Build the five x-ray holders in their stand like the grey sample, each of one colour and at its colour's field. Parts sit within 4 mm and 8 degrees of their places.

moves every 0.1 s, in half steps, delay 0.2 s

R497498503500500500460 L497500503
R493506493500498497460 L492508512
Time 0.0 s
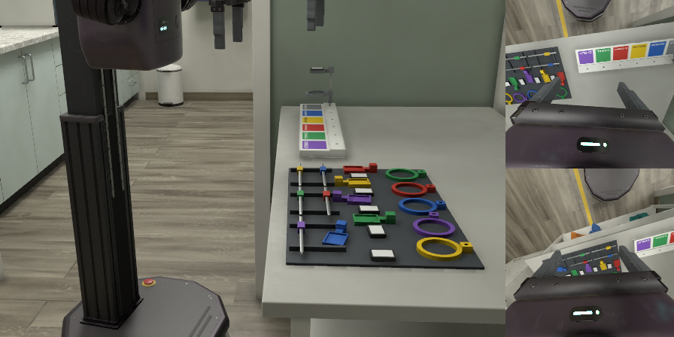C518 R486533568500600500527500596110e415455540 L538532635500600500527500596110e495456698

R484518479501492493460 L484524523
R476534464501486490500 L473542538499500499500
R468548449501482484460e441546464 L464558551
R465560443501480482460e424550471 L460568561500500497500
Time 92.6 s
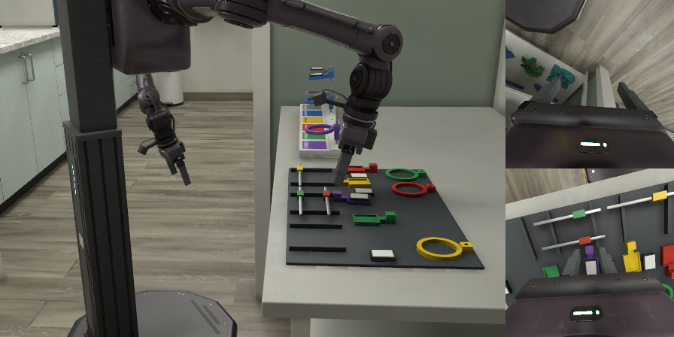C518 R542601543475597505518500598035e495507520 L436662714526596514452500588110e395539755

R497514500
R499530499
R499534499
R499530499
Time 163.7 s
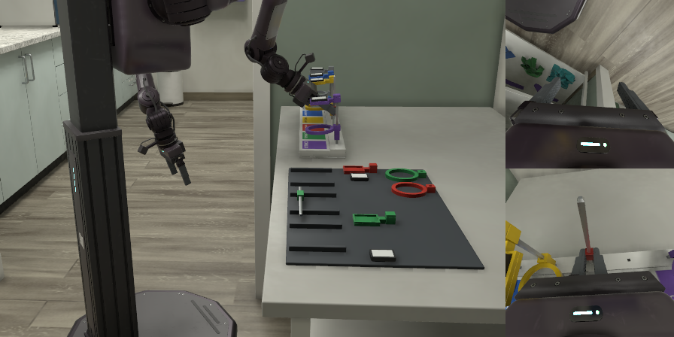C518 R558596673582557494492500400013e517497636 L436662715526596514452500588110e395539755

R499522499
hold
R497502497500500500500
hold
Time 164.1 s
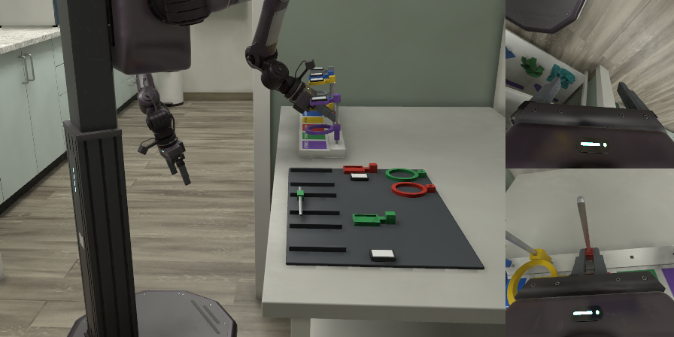C518 R558601673582557494492500400013e516501638 L436662715526596514452500588110e395539755

hold
R498500496500500500523
hold
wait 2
R500498497
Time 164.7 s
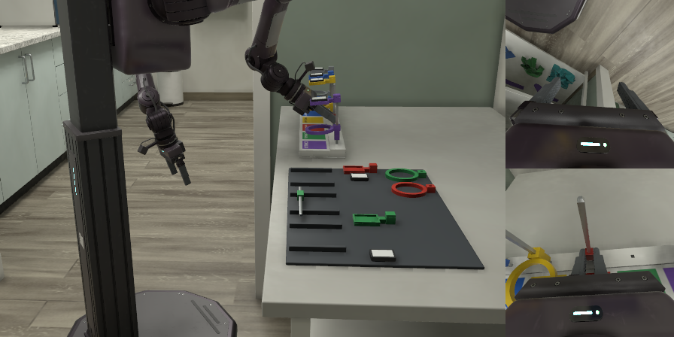C518 R558602673582557494492500400015e516502638 L436662715526596514452500588110e395539755

hold
R490490499
R473478500
R459460497
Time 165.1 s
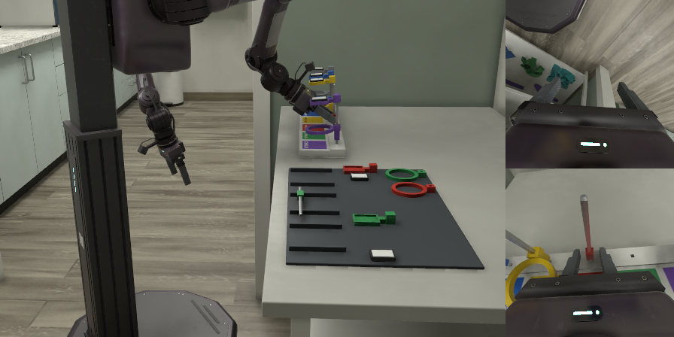C518 R558602672582557494492500400036e516502638 L436662715526596514452500588110e395539755

R456440489500500500500
R464422477500500503500e494432486
R480410465e481400480
R499412450500500503500e475390468
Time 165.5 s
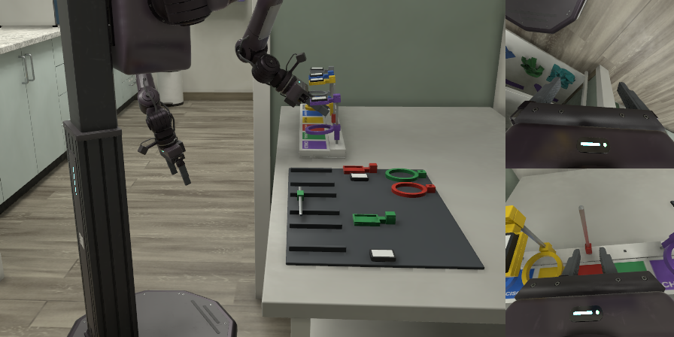C518 R551594672582557494493500400036e515496638 L436662715526596514452500588110e395539755

R514424434500500506500e482394446
R529440421500502508500e504416422
R542462411499502510500e523442401
R549478406500500511500e530460391
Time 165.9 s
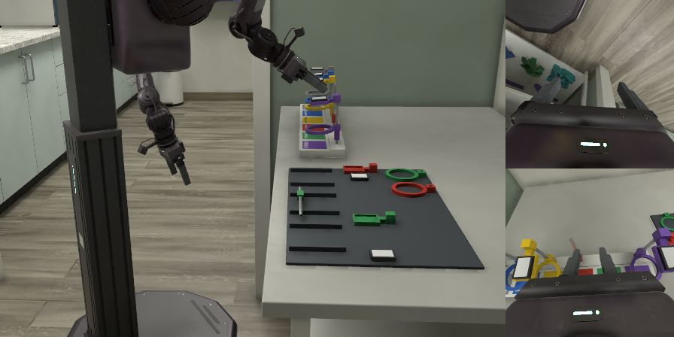C518 R550575662580560494493500400036e511473630 L436662715526596514452500588110e395539755

R550490407500500511500e539482375
R552496409502500510500e552514352
R554502409502500510500e550542334
R557506406500500511500e534560325
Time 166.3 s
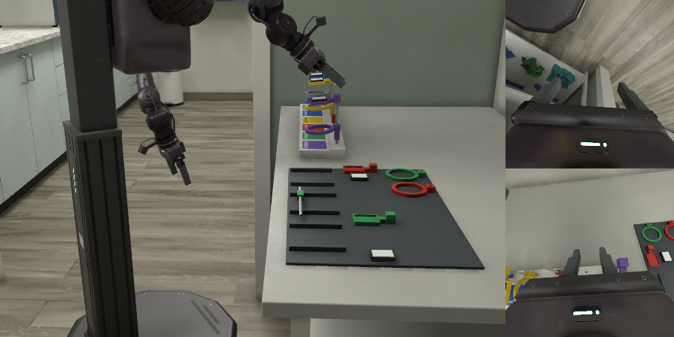C518 R560570643575566494493500400036e518464605 L436662714526596514452500588110e395539755

R556510407500500511500e513574330
R553514407502500510500e492586340
R551518406500500508500e476596355
R549520406500498508500e461598374
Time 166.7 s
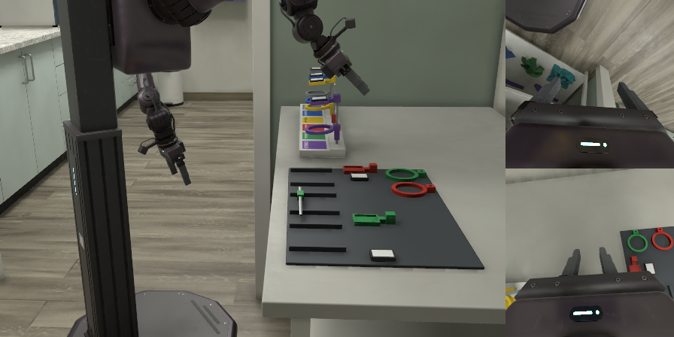C518 R572571623569572495493500400036e525476568 L436662714526596514452500588110e395539755

R544524405500498511500e450592394
R541528405500500511500e447580419
R539534405500500508500e452572437
R534536407500500508500e454554452
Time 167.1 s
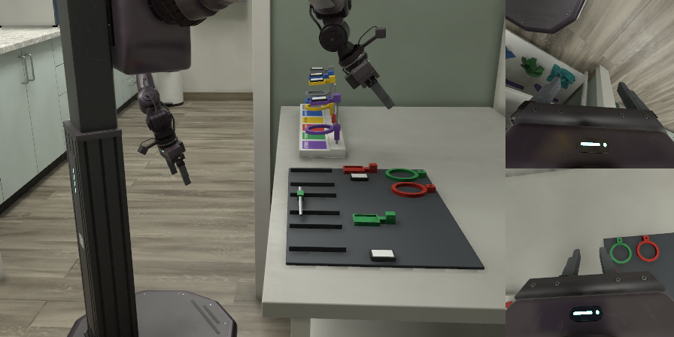C518 R583576603563577496494500400036e517496539 L436662714526596514452500588110e395539755

R530540405500500508500
R525544408500498508500
R520548410500498508500
R518550413502500507500
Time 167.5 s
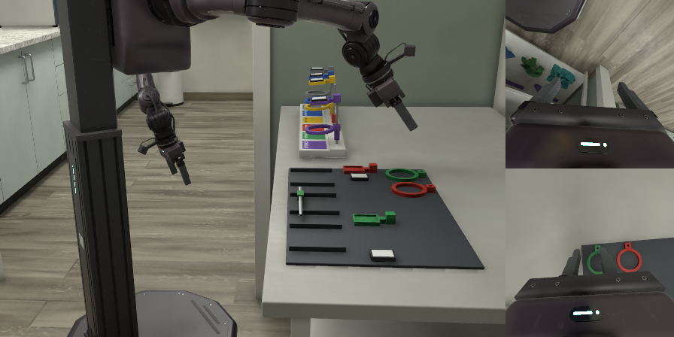C518 R592585581557582496493500400036e506508527 L436662714526596514452500588110e395539755

R512552416500500506500
R506546429500500506500
R502536448499500504500
R502520469500500503500
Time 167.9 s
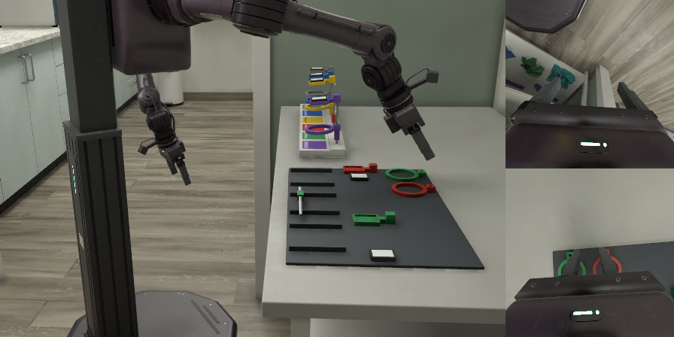C518 R596596562552585497494500400036e501512524 L436662714526596514452500588110e395539755

R500506489
R499498499
hold
R497498500
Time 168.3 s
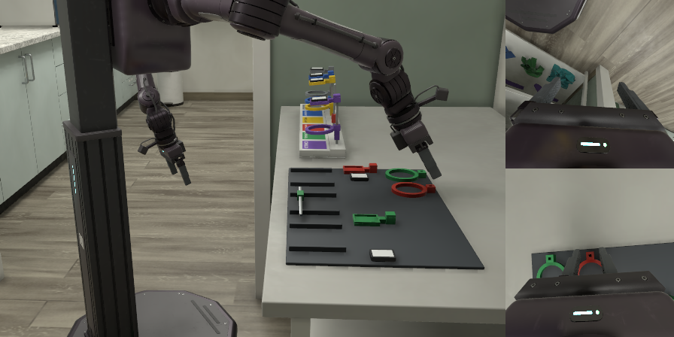C518 R597602554550587497494500400036e501512524 L436662714526596514452500588110e395539755

R496508502
R496528502
R497538500
R497538500
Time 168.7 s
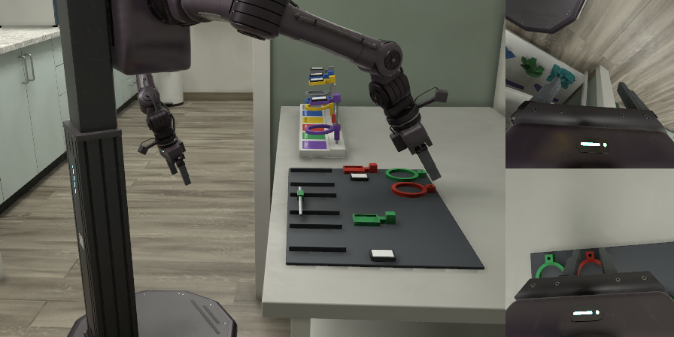C518 R597603554550587497494500400036e501512524 L436662714526596514452500588110e395539755

R499526501
hold
R496498502
hold
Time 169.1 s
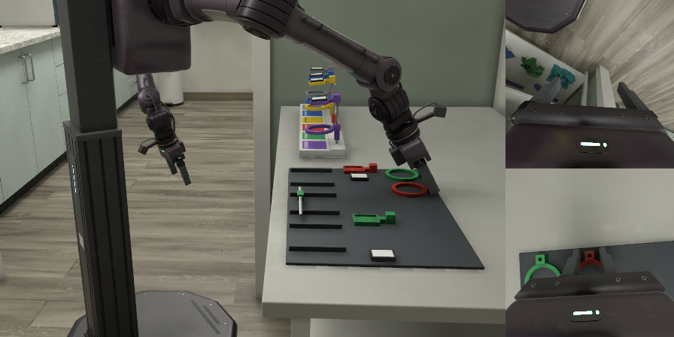C518 R597611554550587497494500400036e504512526 L436662714526596514452500588110e395539755

R497496500499500499464
hold
hold
hold
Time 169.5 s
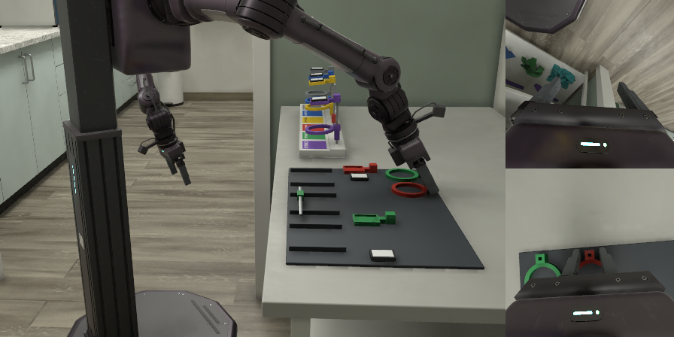C518 R596611554550586497494500400036e504512526 L436662714526596514452500588110e395539755

hold
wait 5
R497498503
hold
R497496503
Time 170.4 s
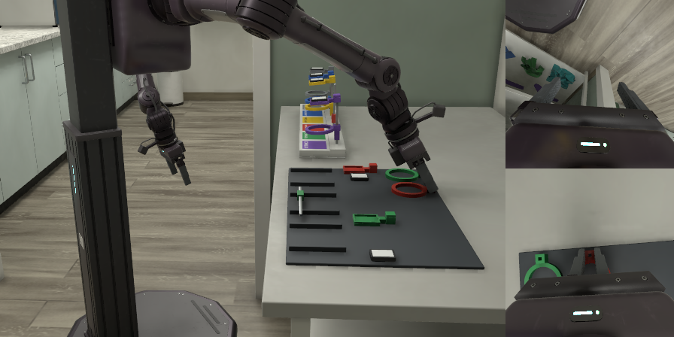C518 R596611554550586496494500400017e504512526 L436662714526596514452500588110e395539755

hold
hold
R497478500
R496456507
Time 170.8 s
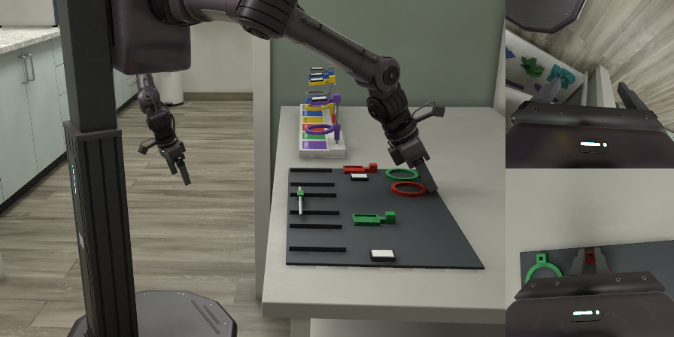C518 R596610555550586496494499400017e504512526 L436662714526596514452500588110e395539755

R494444527
R492440550
R491438568
R491438581500502500500
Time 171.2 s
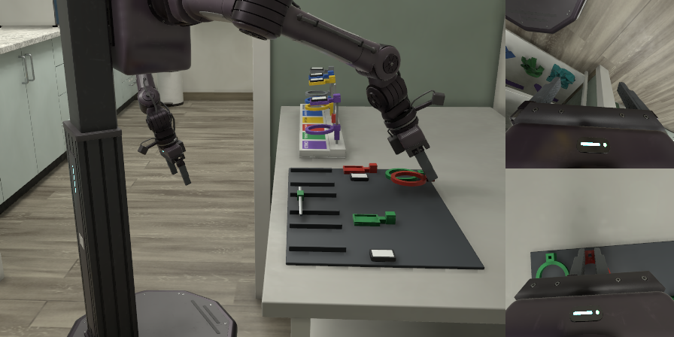C518 R596603557550586497494500400017e502512524 L436662714526596514452500588110e395539755

R488440584
R486440585
R484444588
R482446590
